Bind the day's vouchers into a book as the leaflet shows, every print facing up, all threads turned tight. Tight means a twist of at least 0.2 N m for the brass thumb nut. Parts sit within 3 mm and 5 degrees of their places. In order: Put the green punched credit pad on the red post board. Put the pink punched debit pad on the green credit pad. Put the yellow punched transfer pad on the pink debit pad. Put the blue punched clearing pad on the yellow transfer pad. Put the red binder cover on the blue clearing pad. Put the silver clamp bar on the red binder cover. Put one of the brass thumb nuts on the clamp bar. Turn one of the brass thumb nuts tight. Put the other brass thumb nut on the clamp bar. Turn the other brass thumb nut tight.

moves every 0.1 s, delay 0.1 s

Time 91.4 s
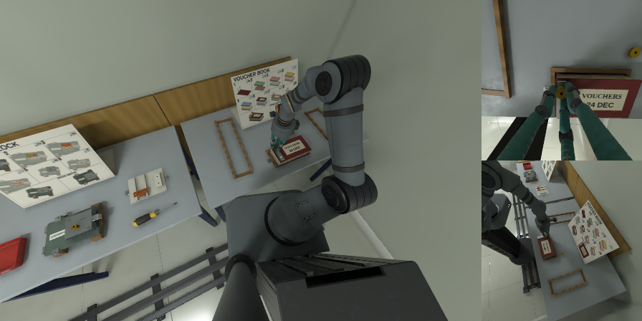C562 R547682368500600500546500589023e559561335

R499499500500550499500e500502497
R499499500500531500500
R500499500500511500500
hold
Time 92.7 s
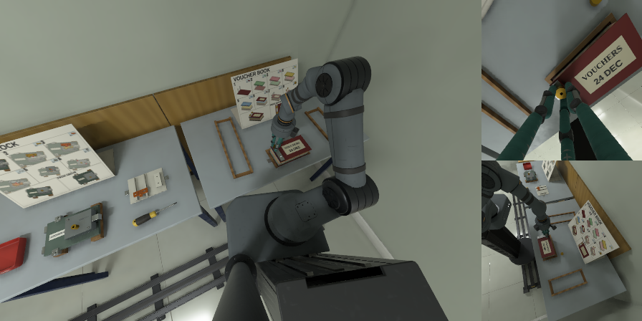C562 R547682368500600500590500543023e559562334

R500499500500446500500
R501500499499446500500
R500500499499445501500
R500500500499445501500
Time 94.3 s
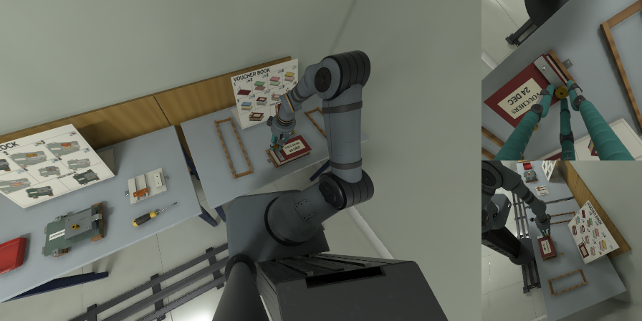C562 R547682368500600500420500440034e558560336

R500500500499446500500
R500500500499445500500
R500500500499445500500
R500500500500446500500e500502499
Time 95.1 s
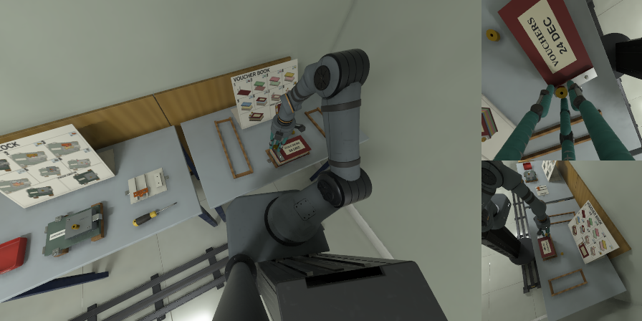C562 R546682369500600500568500427034e558560337

R500500500500445500500
R500500500500449500483
R500500500500470500500
R500500500500495500500
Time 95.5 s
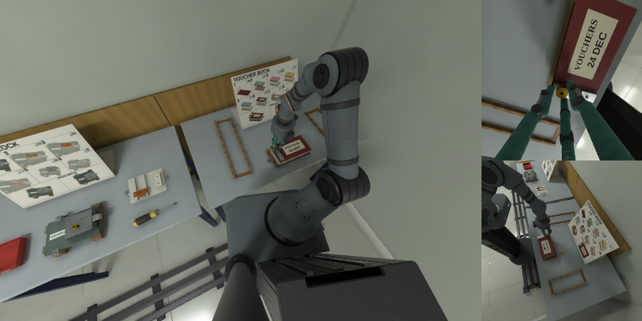C562 R547682369500600500600500495030e557559338

R500500500500522500500e502503497
R500500500500544500500
R500500500501553500500
R500500500500555500500
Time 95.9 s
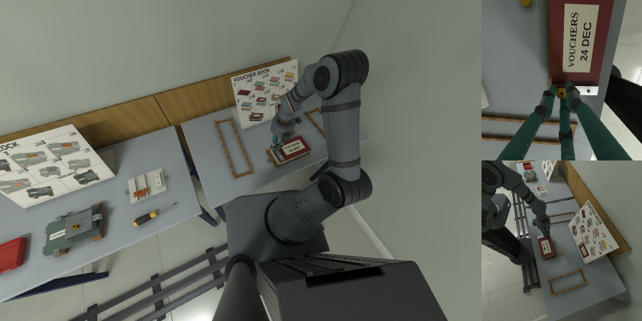C562 R546682369500600500589500454023e557560337

R500500500500555500504
R500500500500554499500
R499500500500554499500
R499500500500554500500
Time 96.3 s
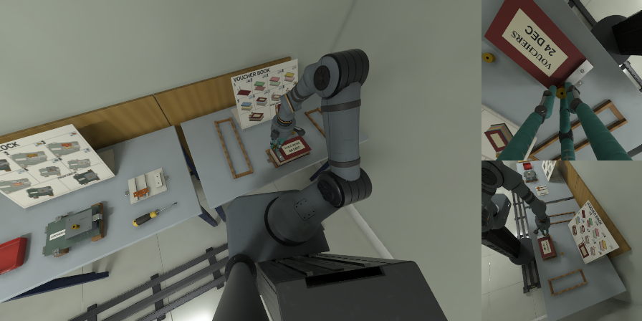C562 R547682369500600500525500403023e558560337

R499500500500555500500e502503497
R500500500501555500500
R500500500501554500500
R500500501500554500500
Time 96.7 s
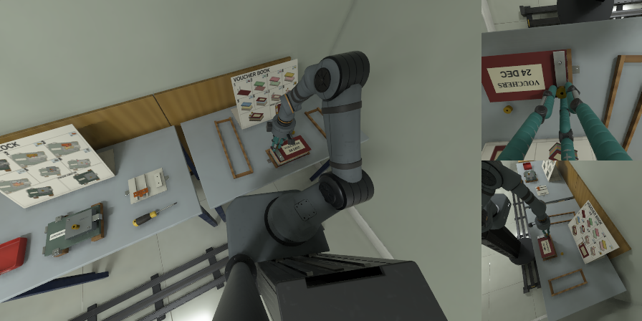C562 R547682368500600500445500417023e558560336

R500500501500554500500
R500500501500554499500
R500500501500554499500
R500500501501554499500
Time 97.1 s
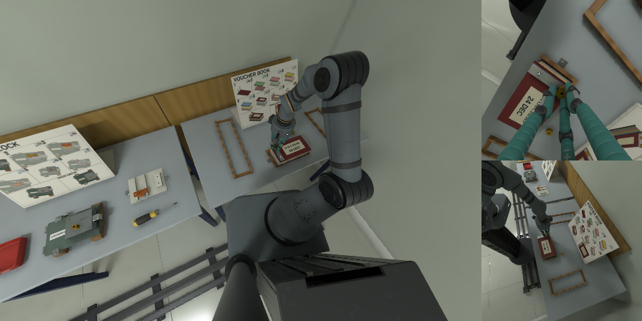C562 R547682368500600500401500485023e558560337

R500500501501555499500e501503496
R500500501501554500500
R500500500501554500500
R500500500501554499500
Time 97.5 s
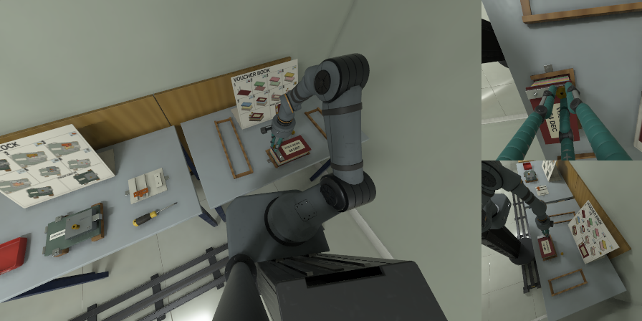C562 R546682369500600500422500563023e558561336

R500500500500555499500
R501500500500555499500
R501500500501554499500
R501500500501554499500
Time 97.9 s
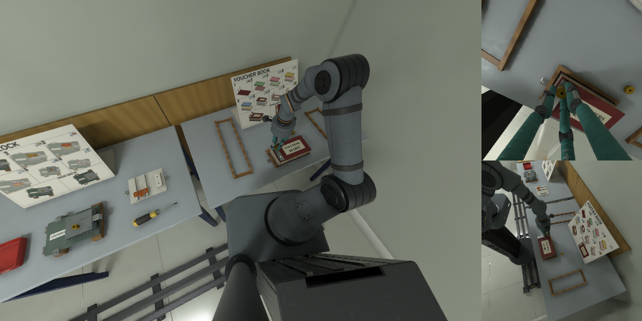C562 R546682369500600500495500600023e559561336

R501500499500554499500e501503497
R501500499500555499500
R501500499500555499500
R501500499500550499500
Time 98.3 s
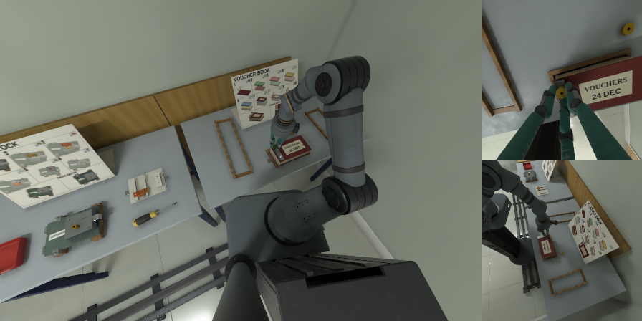C562 R546682369500600500571500571023e559562335

R501500499500531499500
hold
hold
R501500499500500500500
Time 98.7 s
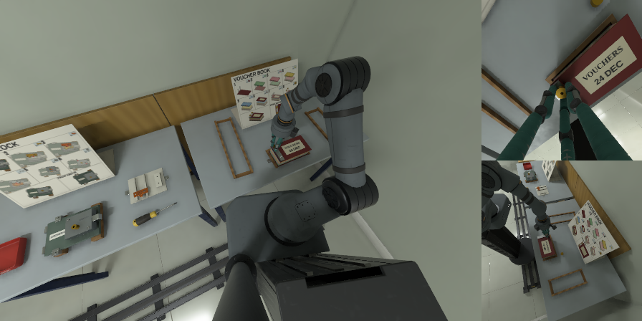C562 R547682369500600500592500539023e559562334

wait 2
R500500499500476500510
R500500499499453500500
R500500499499446500500
R500500500500445500500
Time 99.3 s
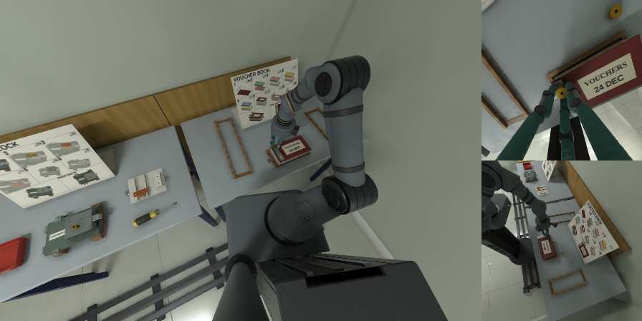C562 R547682369500600500573500568027e559562335

R500499500500445501500e501499499
R500500500500446501500
R500500500500446500500
R500500501500446500500
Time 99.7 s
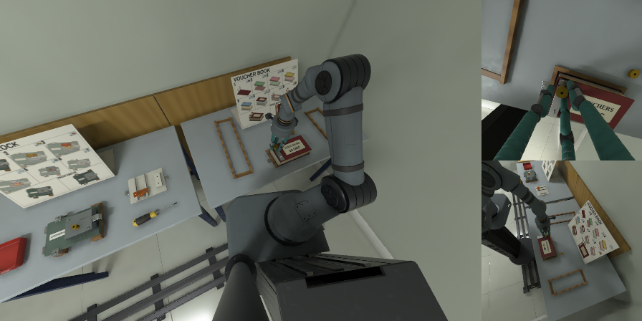C562 R547682368500600500498500600034e559561335

R499500500499446500500
R500500500499446500500
R500500500499445501500e502501498
R500500500500445501500
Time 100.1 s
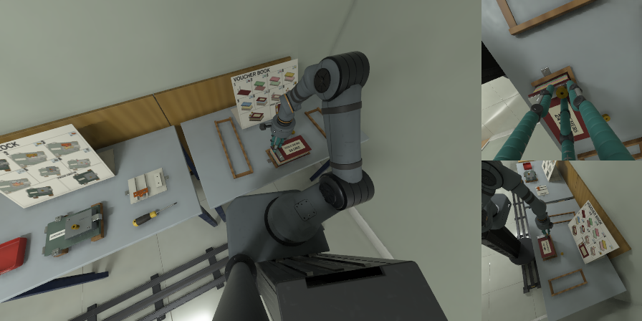C562 R547682368501600500425500566034e558560336

R500500499500446501500
R500500500499446500500
R500500501499446500500
R500500500500446500500
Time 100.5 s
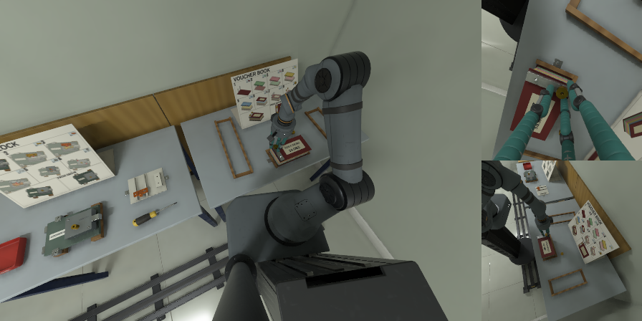C562 R547682368500600500401500488034e558560336

R501500500500446500500
R500500500499445500500
R499500500499445500500
R500500500500446501500
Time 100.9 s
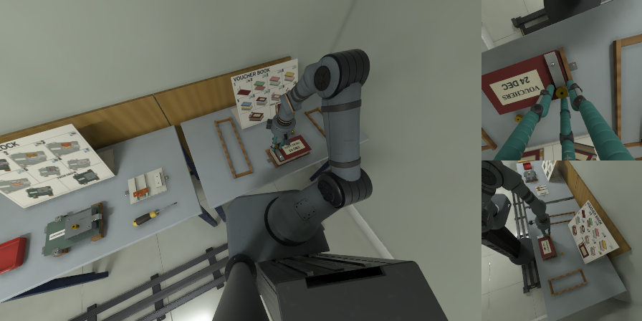C562 R547682369500600500443500418034e557560337

R500500500500446501500e501501500
R500500500499446500500
R500500500499446500500
R500500500500445500500
